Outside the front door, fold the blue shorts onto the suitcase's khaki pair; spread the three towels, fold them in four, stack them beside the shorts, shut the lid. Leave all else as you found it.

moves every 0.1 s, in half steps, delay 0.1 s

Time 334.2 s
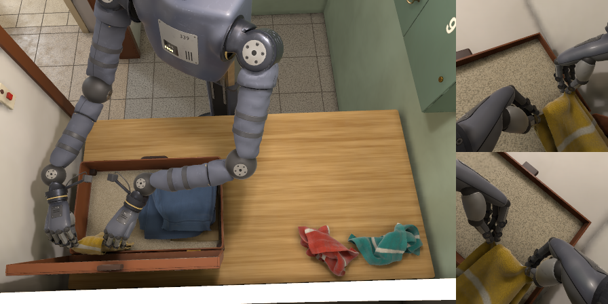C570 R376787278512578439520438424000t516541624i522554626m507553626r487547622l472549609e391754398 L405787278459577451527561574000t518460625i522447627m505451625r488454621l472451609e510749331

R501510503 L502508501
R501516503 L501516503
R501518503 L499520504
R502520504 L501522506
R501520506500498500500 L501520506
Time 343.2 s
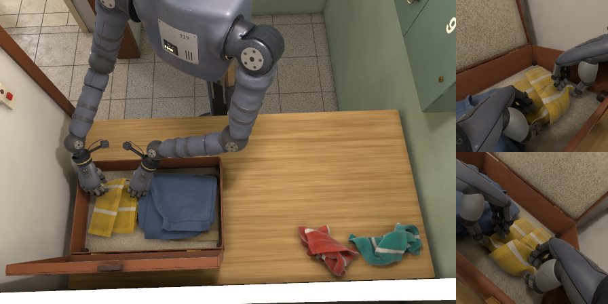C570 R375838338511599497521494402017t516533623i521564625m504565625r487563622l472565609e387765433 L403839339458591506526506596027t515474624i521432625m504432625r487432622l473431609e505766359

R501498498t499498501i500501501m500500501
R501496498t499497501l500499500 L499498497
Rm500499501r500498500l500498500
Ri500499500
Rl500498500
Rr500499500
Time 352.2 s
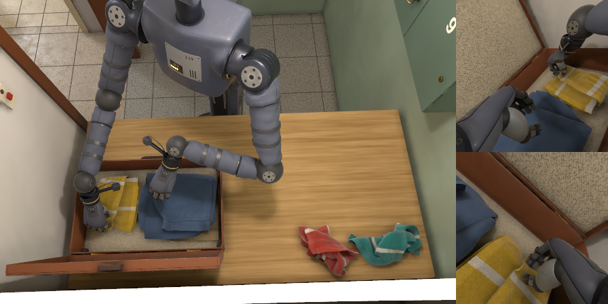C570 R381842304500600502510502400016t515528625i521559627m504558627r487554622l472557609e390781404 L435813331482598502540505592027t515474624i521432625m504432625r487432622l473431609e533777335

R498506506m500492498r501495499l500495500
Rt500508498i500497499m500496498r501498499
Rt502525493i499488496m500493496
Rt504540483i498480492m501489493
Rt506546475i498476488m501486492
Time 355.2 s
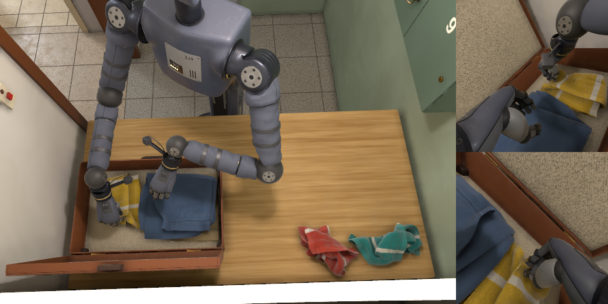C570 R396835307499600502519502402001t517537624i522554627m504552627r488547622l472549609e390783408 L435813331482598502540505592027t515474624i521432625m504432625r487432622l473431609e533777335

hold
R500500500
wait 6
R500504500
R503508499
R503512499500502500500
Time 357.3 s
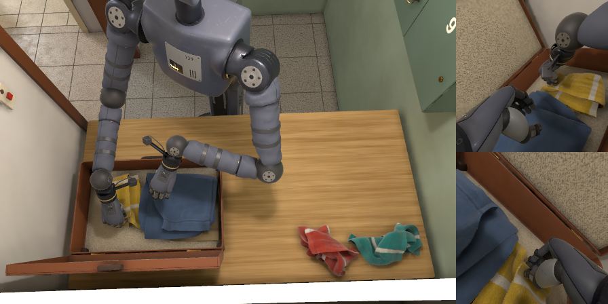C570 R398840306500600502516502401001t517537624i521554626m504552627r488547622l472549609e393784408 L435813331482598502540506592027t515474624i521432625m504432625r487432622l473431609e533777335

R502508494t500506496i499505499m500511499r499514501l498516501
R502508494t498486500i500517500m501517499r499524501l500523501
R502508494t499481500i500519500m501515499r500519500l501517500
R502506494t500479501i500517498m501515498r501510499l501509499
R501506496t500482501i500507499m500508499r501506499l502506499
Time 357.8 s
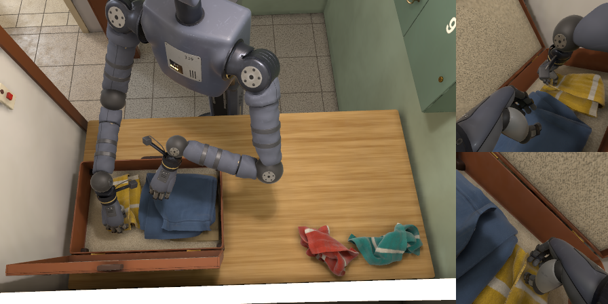C570 R398841304500600502517502401026t515528623i521571626m504568626r487570623l471571610e393784406 L435813331482598502540505592027t515474624i521432625m504432625r487432622l473431609e533777335

R499506497t500486500i500501499m500504499
R499506497t501489500i500498500
R499506497i500498500m500499500
R501506496t501506500i500498500r500496500l500497500
R501504496t501520498i500493499m500496500
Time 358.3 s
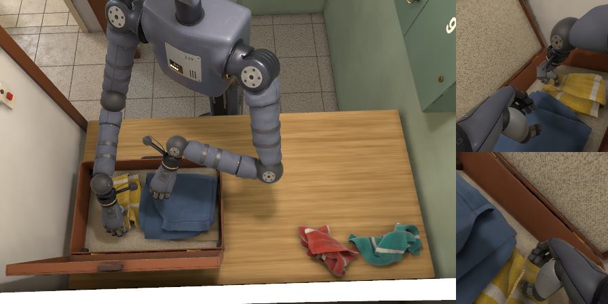C570 R398841302500600502517502401043t515515623i521573625m504574625r488574622l473576610e394783404 L435813331482598502540505592027t515474624i521432625m504432625r487432622l473431609e533777335

R501504498t503534493i500487497m500493498
R502504497t504534490i500485496m500492498l500498500
Rt500487503i500506501m500503501r500504500l500503500
R499500497t498471507i500512503r500504500
Rt498466507i500513503
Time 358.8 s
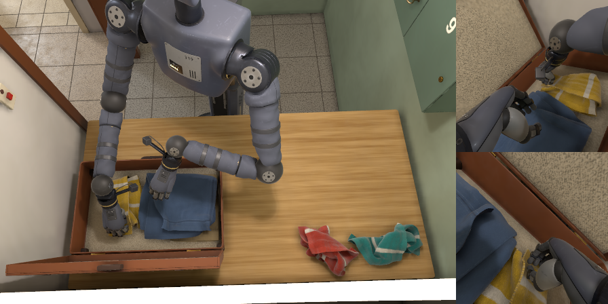C570 R399842302500600502517502401016t516537621i521566624m504569624r488572622l473574610e395782403 L435813331482598502540505592027t515474624i521432625m504432625r487432622l473431609e533777335

Rt499477502i500504501
Rt500486500
Rt500493500
Rt501499500
R499502502t501503500
Rt501505499
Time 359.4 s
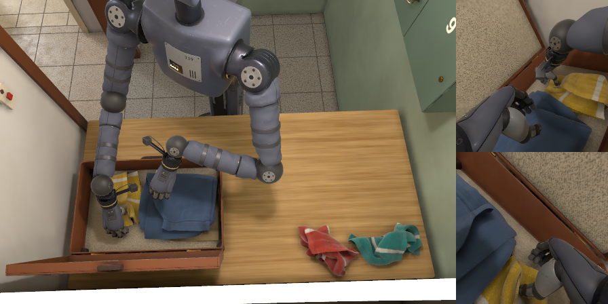C570 R399842302500600502517502401050t514508625i521574626m504573625r488574622l473576610e395782403 L435813331482598502540505592027t515474624i521432625m504432625r487432622l473431609e533777335

Rt501507499
Rt500507499
Rt500507500
Rt500506500
hold
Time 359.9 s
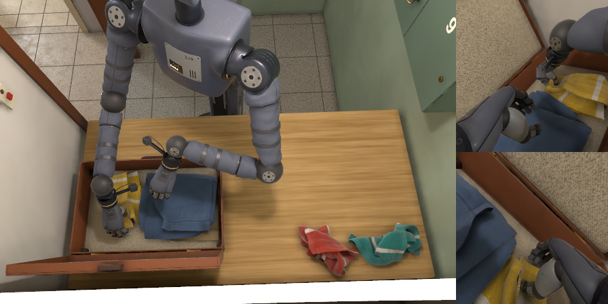C570 R398842302500600502517502401041t515517624i521574626m504573625r488574622l473576610e395782403 L435813331482598502540505592027t515474624i521432625m504432625r487432622l473431609e533777335

Rt500502500
hold
R500498500
R500494500
R500488500
R501480498
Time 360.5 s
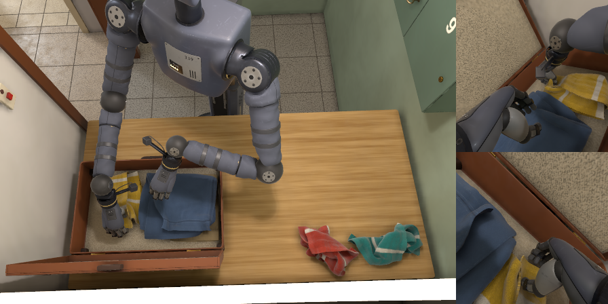C570 R398841302500600502516502401038t515520624i521574626m504573625r488574622l473576610e394782403 L435813331482598502540505592027t515474624i521432625m504432625r487432622l473431609e533777335

R499476497
R497474498
R497472498
R491468496
R483464496498500499500
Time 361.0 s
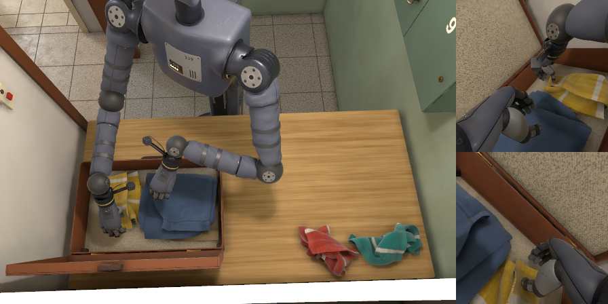C570 R398834301500600502516502401038t515521624i521574626m504573625r488574622l473576610e393782403 L435813331482598502540505592027t515474624i521432625m504432625r487432622l473431609e533777335

R476460496497500501500
R471458497496500499500
R469456496
R469456496497500501500
R468456493497500501500
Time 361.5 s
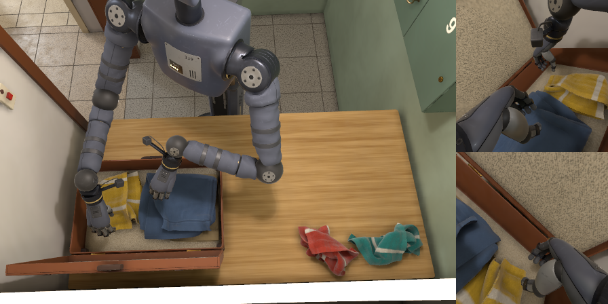C570 R391823300500600499516499401038t515521624i521574626m504573625r488574622l473576610e388779403 L435813331482598502540505592027t515474624i521432625m504432625r487432622l473431609e533777335

R470456494497500498500
R469456496497500498500
R469458496496500499500
R476466496
R484476499
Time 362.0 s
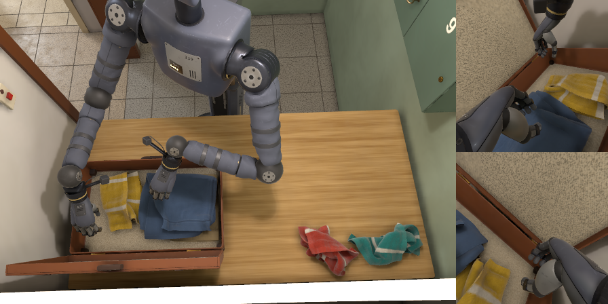C570 R382812298501600496516495401038t515521624i521574626m504573625r488574622l473576610e383776402 L435813331482598502540505592027t515474624i521432625m504432625r487432622l473431609e533777335

R491486499 L500500500
hold
hold
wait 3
R503500499
hold
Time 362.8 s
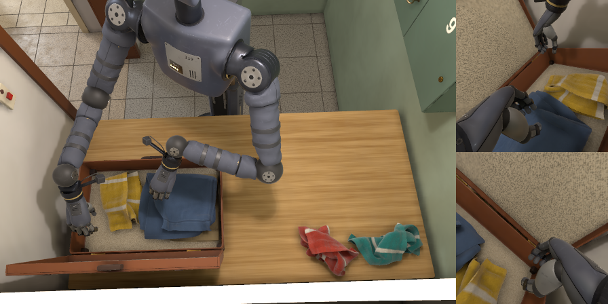C570 R381809298501600496516495401038t515521624i521574626m504573625r488574622l473576610e381774402 L435813331482598502540505592027t515474624i521432625m504432625r487432622l473431609e533777335

hold
Rt500499500m500501500 L501498498t500501500i500499500m500499500r500498500l500498500
R504494508497502501500t500494500i500506500m500506500r500506500l500506500 L507492490498504499500t500504500i500496500m500497500r500496500l500496500
R509486516496504499500 L517484478496508499500l500496500
R515476524494506498500 L526472465493514500500
R521468529493508500500m500502500 L533464455490518500500m500499500
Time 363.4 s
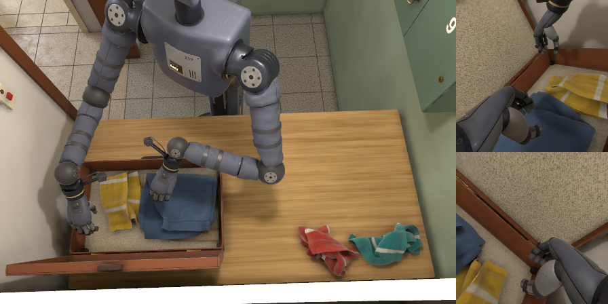C570 R382808300501600494515494401046t515516624i521578626m504578625r488578622l473580610e381776404 L437811328482598501543507590033t515477624i521429625m504430625r487429622l473427609e535775334

R524468533493508500500 L538462451490518500500
R524468533493508500500 L538462451490518500500
R522468532493508500500 L536462450490518500500e556444478
R521468533493508500500 L536462450490518500500
R521468533491508499500 L536462450490520500500
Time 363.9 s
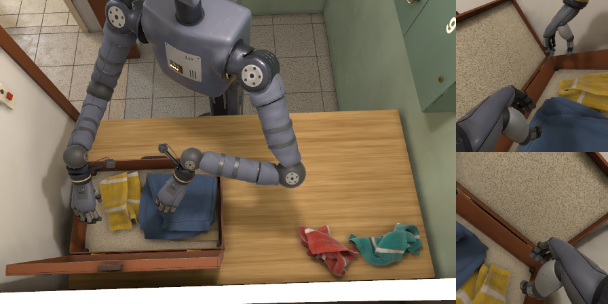C570 R388799308500599486508487401050t515515624i521579626m504579625r488580622l473581610e382781413 L446801315482598495557515581034t515478624i521428625m504429625r487428622l473426609e550763327

R524468533491508499500 L536462450490520500500
R524468533494508498500 L537462448488518499500
R522466532494510498500 L537464448489518498500
R522468532493510500500 L536462450490518500500
R522470532493508500500 L535462451490518500500
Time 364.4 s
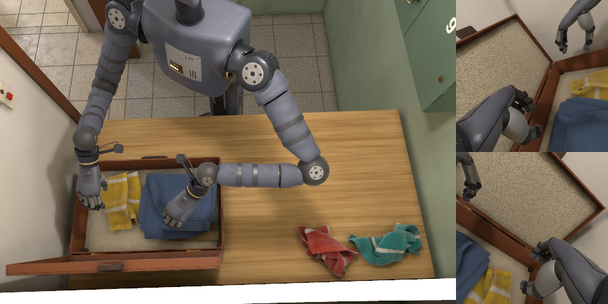C570 R394790316499598479499479402050t515515624i521579626m504579625r488580622l473581610e384785420 L456791301481598488571522567034t515478624i521428625m504429625r487428622l473426609e564748326

R518474527496506499500 L530470460493514500500
R512480518496504499500 L521480473494510501500
R506492509 L510490485497506501500
hold
hold
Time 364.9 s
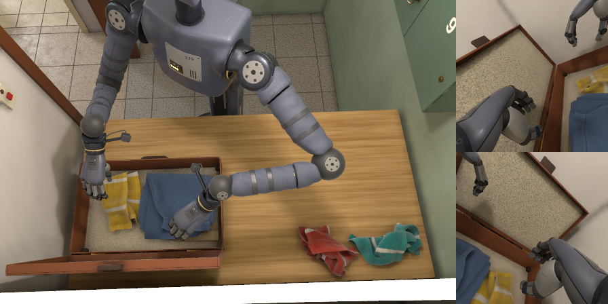C570 R398784322498597474494474404050t515515624i521579626m504579625r488580622l473581610e386787424 L463784292479597485578526557034t515478624i521428625m504429625r487428622l473426609e571739327

hold
hold
hold
B500500502
B499500508
B499500518
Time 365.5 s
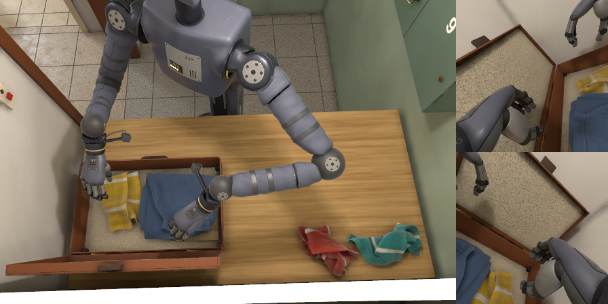C570 R398785322499597474495474404050t515515624i521579626m504579625r488580622l473581610e386787424 L463784292479597485578526557034t515478624i521428625m504429625r487428622l473426609e572739327

B498500528
R504498501 L504500501 B497500537
B497500545
R503498499 L504498501 B496500553
R501500498 B496500560
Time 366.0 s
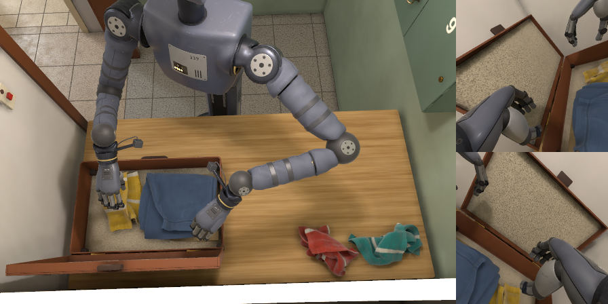C570 R414784313502597474507474404050t515515624i521579626m504579625r488580622l473581610e388787414 L482784292481597482570526567034t515478624i521428625m504429625r487428622l473426609e583739339

B495500566
B495500571
L502500501 B494500575
R502498501 L502500501500498500500 B494500578
B494500580
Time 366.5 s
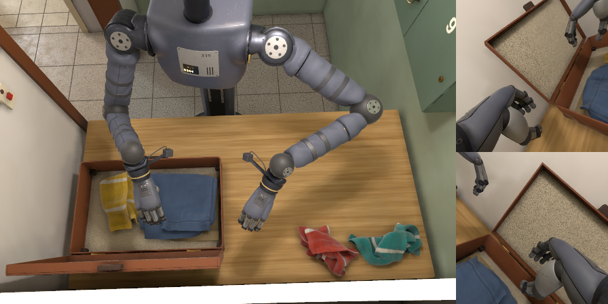C570 R448785302508597476532474409050t515515624i521579626m504579625r488580622l473581610e396787394 L520784299487597478550526583034t515478624i521428625m504429625r487428622l473426609e604739371

B494499582
B494499582
B494499581
B495499578
B495499575
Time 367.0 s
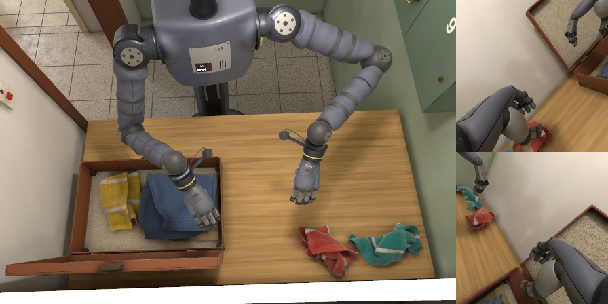C570 R489784302515597479558474423050t515515624i521579626m504579625r488580622l473581610e412787373 L559784321494597475522526594034t515478624i521428625m504429625r487428622l473426609e617739414

B495499570
B495500564
B495500558
B496500552
B497500544
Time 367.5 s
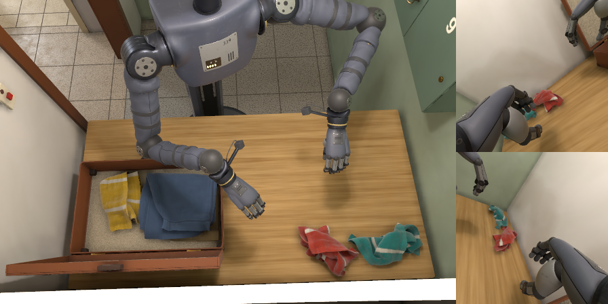C570 R522784310520597484575474439050t515515624i521579626m504579625r488580622l473581610e430787360 L584784346500597474498526597034t515478624i521428625m504429625r487428622l473426609e618739451

L497500498 B498500535
R497502498 B498500526
B499500517
R496500499 L497500498500502500500 B499500508
hold
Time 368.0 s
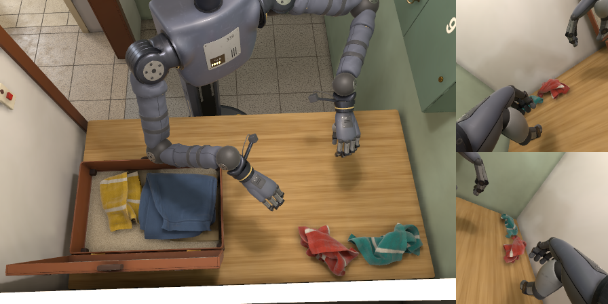C570 R534784316521597486581474447050t515515624i521579626m504579625r488580622l473581610e439787356 L593784358503597474488526596034t515478624i521428625m504429625r487428622l473426609e615739469

hold
L500498500
hold
hold
L500500500
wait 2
R507504493499500497500t500506500i500495500m500495500r500495500l500497500 L501498498
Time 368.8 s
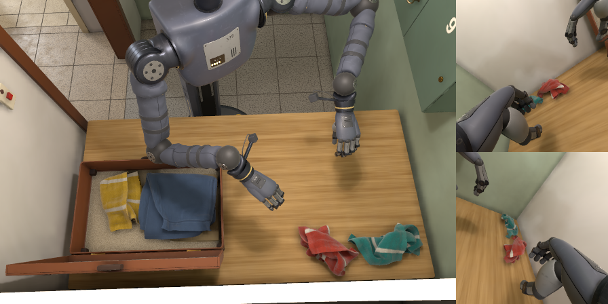C570 R534784316522597486581474447050t515515624i521579626m504579625r488580622l473581610e439787356 L593784358503597474489526596034t515478624i521428625m504429625r487428622l473426609e615739470

R516508484497498493500 L501494496500502500500
R525514474494498491500i500494500m500495500r500495500 L501490491
R531518468492496487500t500505499i500497499m500499499r500497500l500496500 L503488488500502500500
R535520466492496487500t501516497i500491498m500495499r500498500 L503488488500502500500
R535520466493496486500t500504500i500497500m500498500 L505490489500504500500
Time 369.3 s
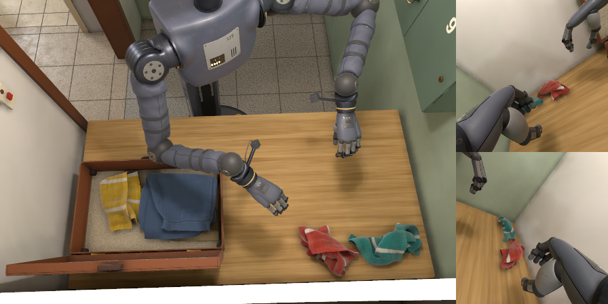C570 R539787311528594483580467450038t515521624i521573625m504574625r488574622l473578610e440787356 L593782356502597474490526596034t515478624i521428625m504429625r487428622l473426609e615738468

R536520464491496484500t501511498i500493499m500496500 L504488491
R536520464490498486500t499492502i500504501m500501501 L502488489500504500500
R535520466492498487500 L503488488
R535520466493496486500t499491501 L503488488500502500500
R536520464491496484500 L502488489500502500500
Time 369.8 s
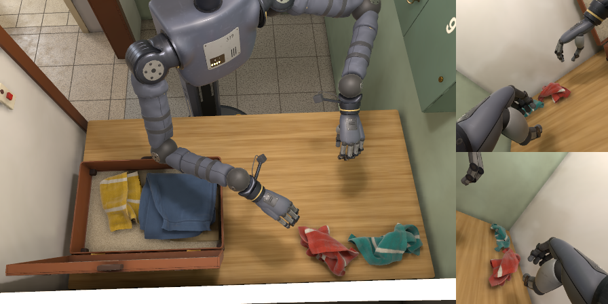C570 R550793301540589477577454455031t515525624i521571625m504572625r488573622l472575610e444787356 L594779353501597474493526596034t515478624i521428625m504429625r487428622l473426609e616738466

R535520466491496484500 L502488489500504500500
R535520466493496486500 L503488488
R535520463492498487500 L503488488500502500500
R536520464492498487500 L503488488500504500500
R534520467493496486500 L502488489
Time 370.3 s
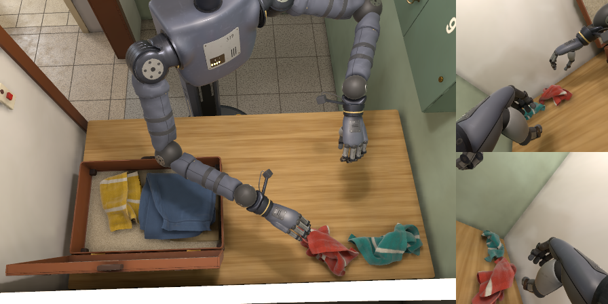C570 R560798291552581473571441462036t515522624i521572625m504572626r488573622l472575610e449784351 L595776350501597474495526597034t515478624i521428625m504429625r487428622l473426609e616737463

R528516473493496488500 L503492492498502499500
R517512478496498492500 L502494494
R508504488498500496500
hold
hold
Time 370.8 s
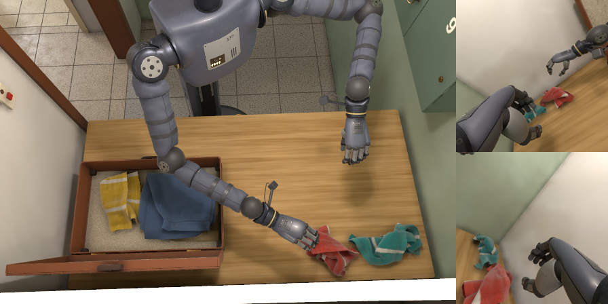C570 R567801284560575470567433467036t515521624i521572625m504572626r488573622l472575610e452778344 L595774347501596474497526596034t515478624i521428625m504429625r487428622l473426609e617737461

R501500503
hold
hold
hold
Re491488484
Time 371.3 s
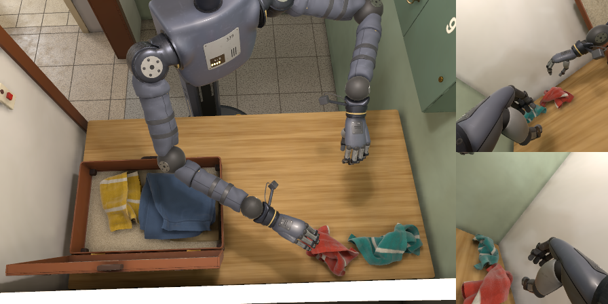C570 R567801285560574470566433467036t515521624i521572625m504572626r488573622l472575610e452778344 L595774348501596474497526596034t515478624i521428625m504429625r487428622l473426609e617737461

Re488480475
Re490480476
Re492484483
Re494486484
Re494486484
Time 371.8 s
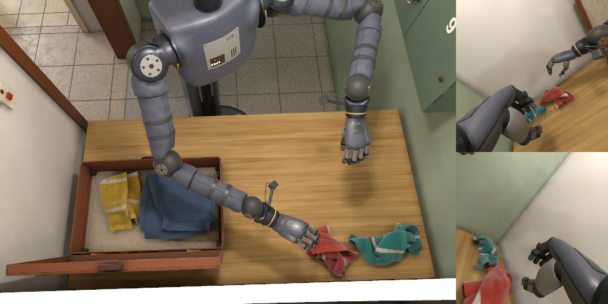C570 R567801285560574470566433467036t515521624i521572625m504572626r488573622l472575610e450775340 L595774348501596474497526596034t515478624i521428625m504429625r487428622l473426609e617737461

Re496486485
Re495486487
Re496486488
R500500500e496486488
Re497486486
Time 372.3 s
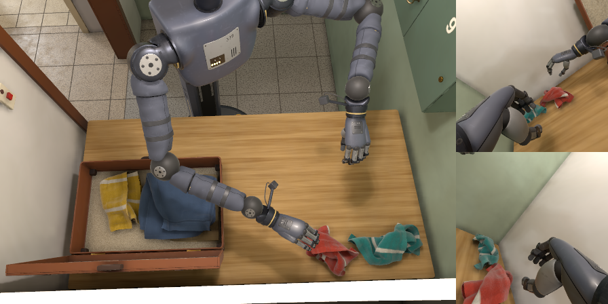C570 R567801285560574470567433467036t515521624i521572625m504572626r488573622l472575610e448771336 L595774348501596474497526596034t515478624i521428625m504429625r487428622l473426609e617736461

Re497486486
Re497484486
Re497482486
Re498482484
Re500478483
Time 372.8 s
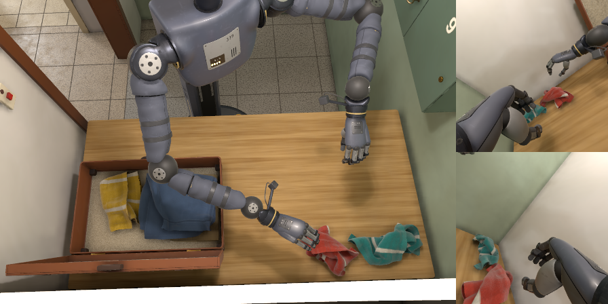C570 R567801285560574470567433467036t515521624i521572625m504572626r488573622l472575610e448767332 L595774348501596474497526596034t515478624i521428625m504429625r487428622l473426609e617737461

Re499474480
Re500478486
hold
hold
hold
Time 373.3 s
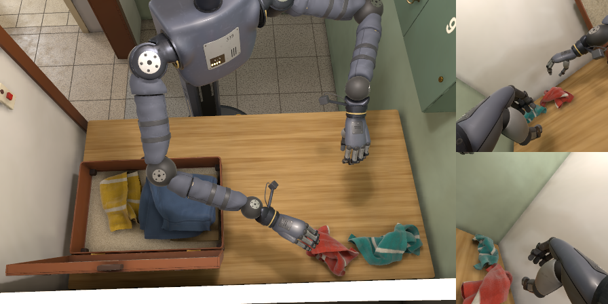C570 R567801285560574470567433467036t515521624i521572625m504572626r488573622l472575610e448762329 L595774348501596474497526596034t515478624i521428625m504429625r487428622l473426609e617736461

hold
R500502500 L500502500
R500512500e501512498 L500514500e501510498
R500528500e499528497 L500530500e501528498
R500544500e500544500 L500542500e501542498
R500552500e503554507 L500550500e498548499
R500552500e502552508 L500550500e498546499
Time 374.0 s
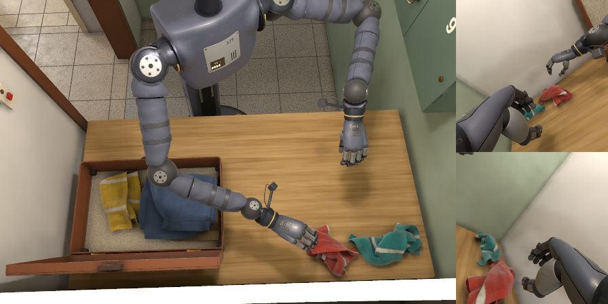C570 R567807285560575470567433466036t515521624i521572625m504572626r488573622l472575610e448768329 L595780348501596474497526596034t515478624i521428625m504429625r487428622l473426609e617742461

R500546500e501548506 L500546500e498542499
R500538500e500540500 L499540502e501540498
R500540500e500540500 L499540502e501542498
R498540499e498540499 L500540500e501542498
R500540500e499540497 L500540500e501542498
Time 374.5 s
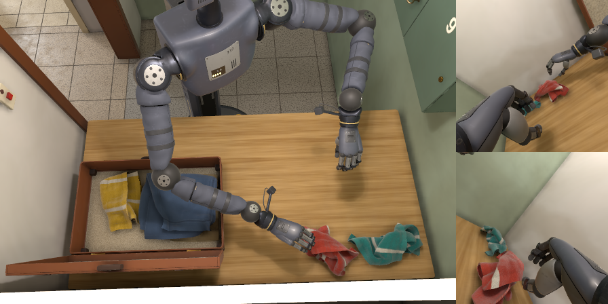C570 R567820285560574470567433467036t515521624i521572625m504572626r488573622l472575610e448781330 L595793348501596474497526596034t515478624i521428625m504429625r487428622l473426609e617754461

R500530500e497530491 L498530499e501538498
R500514500e497514491 L500516500e501524498
Re498502496 L500502500
hold
hold
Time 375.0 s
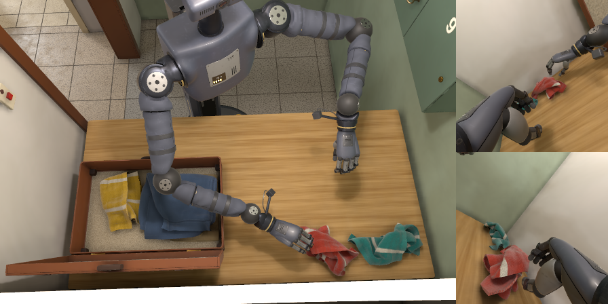C570 R567826285560574470567433467036t515521624i521572625m504572626r488573622l472575610e448787328 L595799347501596474497526596034t515478624i521428625m504429625r487428622l473426609e617761461

hold
R504504498
R508506496501498503500
R512508493502494504500
R514508490501492506500
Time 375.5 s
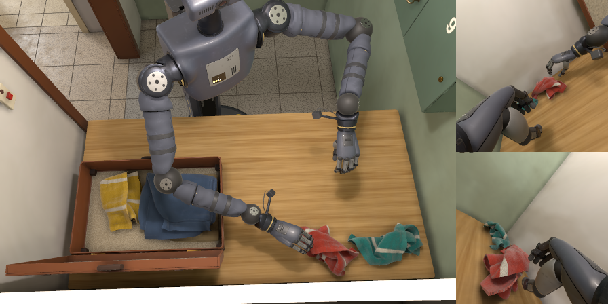C570 R567827284559575471567434467036t515521624i521572625m504572626r488573622l472575610e449787329 L595799348501596474497526596034t515478624i521428625m504429625r487428622l473426609e617761461

R515510488503494507500
R515512488503494507500
R515512488503494507500
R515510488503494507500
R517508490503492507500
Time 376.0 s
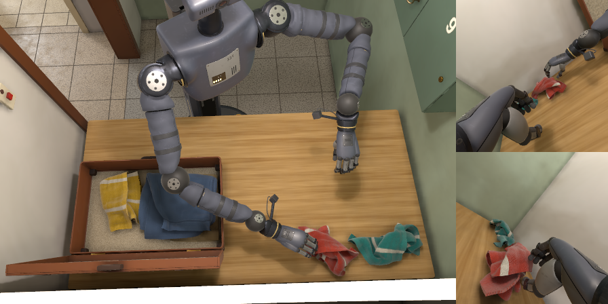C570 R571830281557579476573439470036t515521624i521572625m504572626r488573622l472575610e456784328 L595799348501596474497526596034t515478624i521428625m504429625r487428622l473426609e617761461

R517508490502492504500
R514508490502496504500
R514508493501498503500
R514504493
R512506496
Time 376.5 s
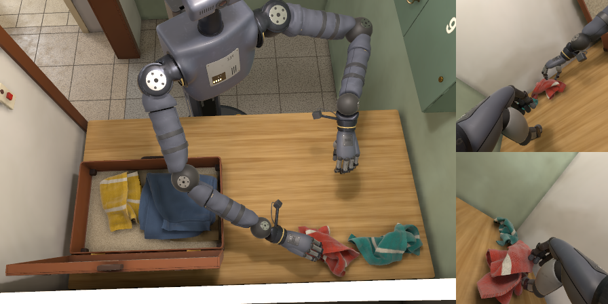C570 R576832279554582480577442473036t515521624i521572625m504572626r488573622l472575610e465783330 L595799348501596474497526596034t515478624i521428625m504429625r487428622l473426609e617761461

R509504497
R507502497
hold
R501500498
R500500500
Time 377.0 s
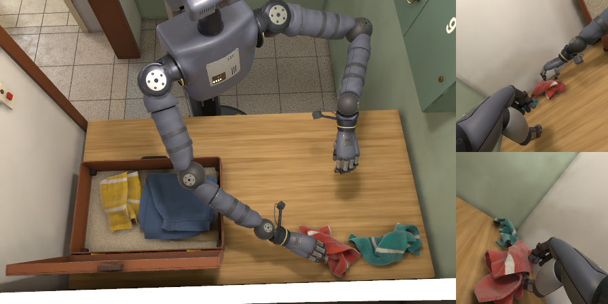C570 R578833278554582480577442473036t515521624i521572625m504572626r488573622l472575610e469784332 L595799348501596474497526596034t515478624i521428625m504429625r487428622l473426609e617761461

hold
Rt500504500i500496500m500495500r500495500l500498500
R501500498t500505500i500495500m500494500l500497500
Ri500495500r500495500l500496500
R504498498t500504500i500495500m500494500r500495500l500496500
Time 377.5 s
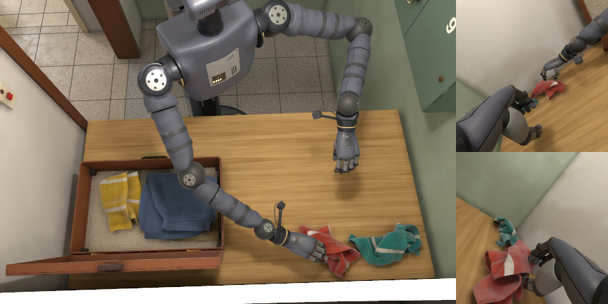C570 R578833278554582480577442473030t515524624i521569625m504569626r488570622l472574610e469784332 L595799348501596474497526596034t515478624i521428625m504429625r487428622l473426609e617761461

R506498499t500503500i500495500m500494500r500495500l500496500
Rt500503500i500495500m500494500r500495500l500495500
R503500499t500504500i500495500m500494499r500495500l500495500
R504500498i500495500m500494500r500495500l500494500
Rt500504500i500494500m500495500r500495500l500494499
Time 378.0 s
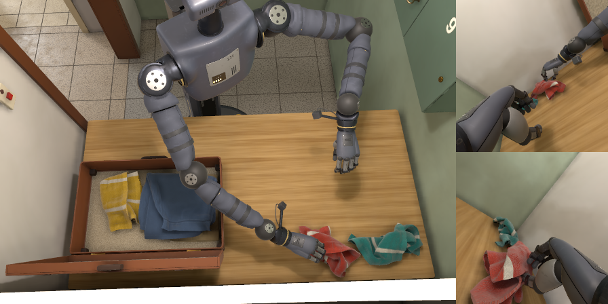C570 R579833278554582480577442473017t515529624i521562626m504560626r488562622l472567610e471784333 L595799348501596474497526596034t515478624i521428625m504429625r487428622l473426609e617761461

R503500499t500504500i500494500m500495500r500494500l500494499
R503500499t500504500i500494500m500494500r500494500l500494500
Rt500504500i500494500m500495500r500494500
Rt500504500i500494499m500495499r500494500l500495500
R500498500t500505500i500493498m500495499r500494500l501494500
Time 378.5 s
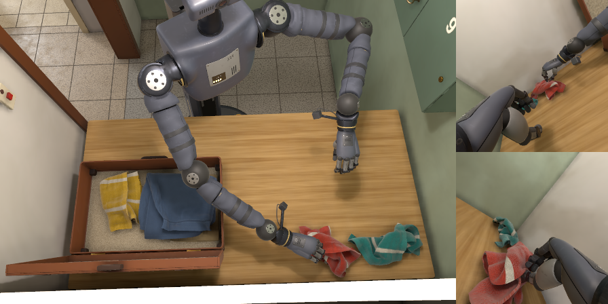C570 R580833277554582480577442473003t515535624i521554626m504552626r488554622l472558609e472784333 L595799348501596474497526596034t515478624i521428625m504429625r487428622l473426609e617761461

Rt500505500m500496500r500495500l501494500
Rt500506500l500495500
Rt500508499l500496500
Rt501509499
Rt502512496m500497498
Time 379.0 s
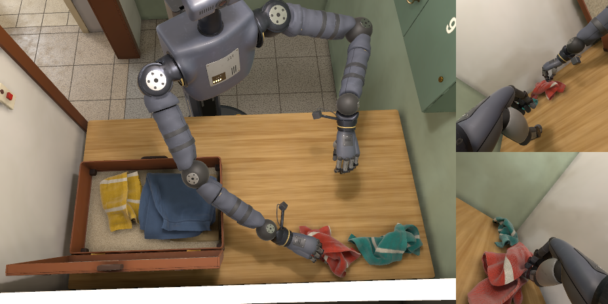C570 R580833277554582480577442473000t514537626i521552626m504547626r488547622l472550609e472784333 L595799348501596474497526596034t515478624i521428625m504429625r487428622l473426609e617761461

Rt504529487i498485494m501493496
Rt507543475i497476488m501489493
Rt508545472i497473486m501488492
R500498500t507540474
R499494502m501486492
